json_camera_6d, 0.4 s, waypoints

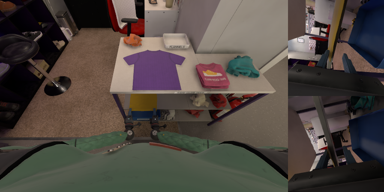R 91 136 940, 0 -77 63, 0 63 77, 44. L -119 135 940, -1 -77 64, 0 64 77, 43. Base. Head 0 58. Camera 1291, 0 -53 -85
{"right": {"position": [0.091, 0.136, 0.940], "rotation": [1.000, -0.003, -0.001, 0.003, 0.634, 0.773], "gripper": 0.044}, "left": {"position": [-0.119, 0.135, 0.940], "rotation": [1.000, -0.005, 0.004, 0.000, 0.638, 0.770], "gripper": 0.043}, "base": [0.000, 0.000, 0.000], "head": [-0.002, 1.010]}

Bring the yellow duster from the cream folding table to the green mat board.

{"right": {"position": [0.091, 0.142, 0.939], "rotation": [1.000, 0.001, 0.003, -0.003, 0.644, 0.765], "gripper": 0.043}, "left": {"position": [-0.119, 0.143, 0.937], "rotation": [1.000, -0.004, 0.003, 0.000, 0.646, 0.764], "gripper": 0.042}, "base": [0.000, -0.001, 0.000], "head": [-0.002, 1.010]}
